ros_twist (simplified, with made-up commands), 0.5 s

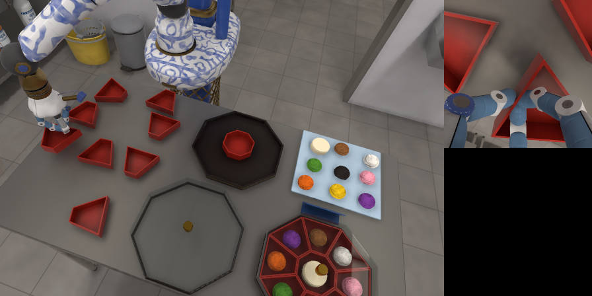R 564 -160 61, 1 -1 -100, 100 7 1, 0, tips 0 -11 144, 6 3 143, -5 3 142. Base. Camera 929 418 757, -55 -11 -83, -30 95 7

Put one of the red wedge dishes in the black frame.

twist: {linear: {x: -0.063, y: 0.155, z: 0.050}, angular: {x: 0.01, y: 0.00, z: 0.55}}
gripper: {position: 0.005}
thumb: {thumb_x: 0.000, thumb_y: 0.000, thumb_z: 0.000}
index: {index_x: 0.000, index_y: 0.000, index_z: 0.000}
middle: {middle_x: 0.000, middle_y: 0.000, middle_z: 0.000}
cmd_vel: {linear: {x: 0.000, y: 0.000}, angular: {z: 0.000}}
